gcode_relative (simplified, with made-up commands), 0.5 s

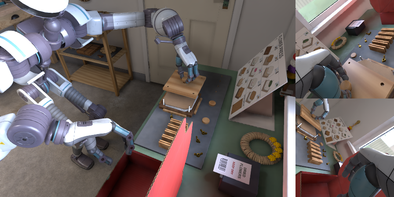R 741 -364 208, 47 0 -88, 58 76 31, 46, tips 22 25 153, 30 92 154, 6 91 154. L 773 182 128, -1 0 -100, -91 41 1, 19, tips 21 -39 153, 30 -82 154, 5 -75 154. Base. Camera 1015 -611 740, -38 64 -67, 89 45 -7

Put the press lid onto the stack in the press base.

T1 G91 G1 X0.0 Y0.0 Z0.0 A0.0 B0.0 C0.0 S46.3
T2 G91 G1 X1.7 Y-46.9 Z-8.2 A0.0 B0.0 C0.0 S4.7
